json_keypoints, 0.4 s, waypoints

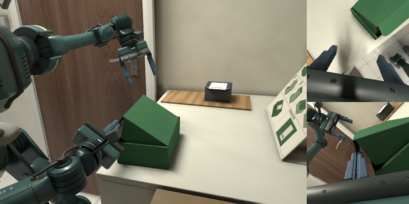R 442 12 115, 6 100 6, 80 -1 -60, 1. L 438 280 191, 38 -13 -92, -79 -57 -24, 90. Base. Camera 692 -508 382, -25 91 -33, 97 25 -3
{"right": {"points": [434.5, -107.1, 107.3, 433.3, 12.5, 121.3, 449.8, 12.3, 108.8]}, "left": {"points": [393.2, 295.8, 301.4, 395.2, 248.6, 178.2, 481.4, 311.3, 204.5]}, "base": [0.0, 0.0, 0.000]}

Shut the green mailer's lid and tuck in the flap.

{"right": {"points": [413.8, -107.0, 131.5, 422.0, 12.6, 143.4, 428.1, 12.4, 124.4]}, "left": {"points": [393.2, 295.9, 301.3, 395.2, 248.5, 178.1, 481.3, 311.3, 204.3]}, "base": [0.0, 0.1, 0.000]}
